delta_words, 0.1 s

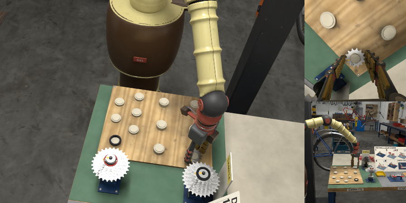R 245 989 591, 0 100 0, 68 0 74, 58. Base. Camera 1023, 8 77 63, 100 -10 0

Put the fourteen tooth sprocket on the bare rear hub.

R left 4 up 11 near 2 tipaway 0 close 8 B500500500
